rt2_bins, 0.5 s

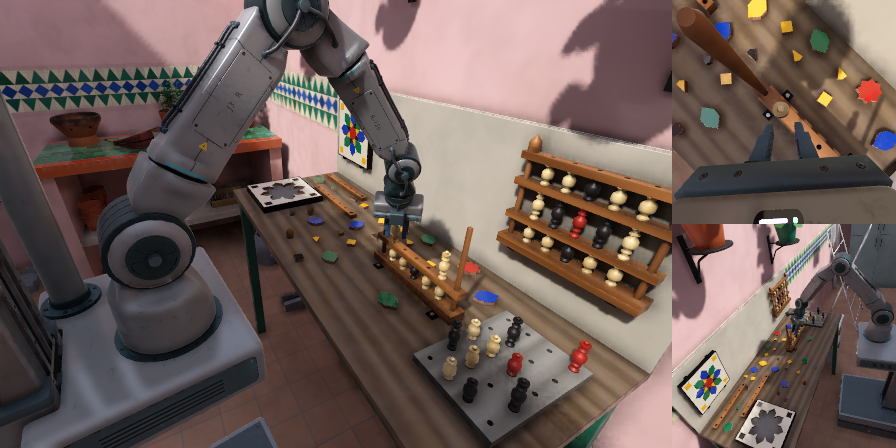R 600 33 129, 25 23 -94, 69 -72 1, 29. Base. Camera 48 -505 564, 50 73 -48, 83 -56 1

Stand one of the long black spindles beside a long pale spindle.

0 102 58 130 128 128 67 180 128 128 128
